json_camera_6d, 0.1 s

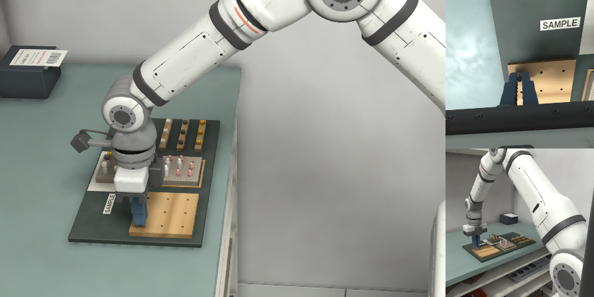R -140 113 1167, 1 81 59, 8 -59 81, 7. Base. Camera 815, -2 -81 -58
{"arm": {"position": [-0.140, 0.113, 1.167], "rotation": [-0.997, -0.041, 0.068, 0.079, -0.585, 0.807], "gripper": 0.007}, "base": [0.000, 0.000, 0.000]}

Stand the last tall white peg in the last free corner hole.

{"arm": {"position": [-0.141, 0.103, 1.160], "rotation": [-0.997, -0.042, 0.068, 0.079, -0.585, 0.807], "gripper": 0.004}, "base": [0.000, 0.000, 0.000]}
